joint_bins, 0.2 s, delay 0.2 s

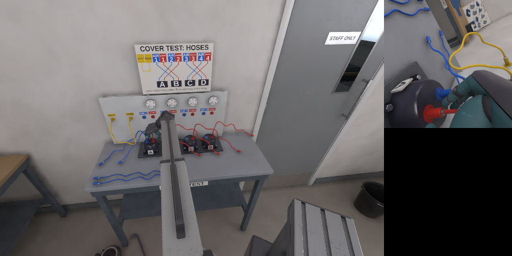R joints 54 87 309 39 -68 -104, 635 -632 963, 21 -32 -92, 84 55 0, 39, tips 29 20 119, 21 72 124, 4 74 123, -13 74 119, -27 76 107. Torso joints 699. Base. Head -64 35. Camera -9 90 1696, 35 -74 -58, -90 -43 0

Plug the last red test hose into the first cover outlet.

128 128 128 128 128 128 80 128 128 128 128 127 128 128 128 128 128 128 128 128 128 128 128 128 128 128 128 128
